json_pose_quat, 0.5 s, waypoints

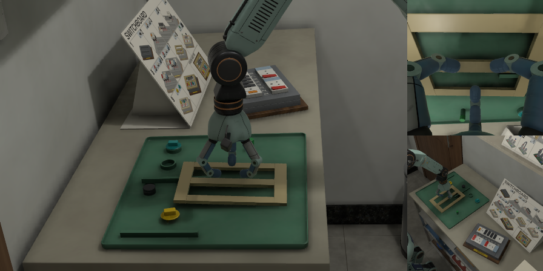R 451 71 44, 4 0 -100, 87 -48 4, 48, tips 0 -32 132, 28 16 132, -27 16 132. Base. Camera 293 1327 770, 15 -88 -45, -99 -12 -9
{"arm": {"position": [0.451, 0.071, 0.044], "rotation": [0.012, 0.861, 0.508, 0.018], "gripper": 0.048, "thumb": [0.000, -0.032, 0.132], "index": [0.028, 0.016, 0.132], "middle": [-0.027, 0.016, 0.132]}, "base": [0.000, 0.000, 0.000]}

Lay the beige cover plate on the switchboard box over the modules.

{"arm": {"position": [0.452, 0.070, 0.009], "rotation": [0.014, 0.861, 0.507, 0.026], "middle": [-0.028, 0.016, 0.133]}}
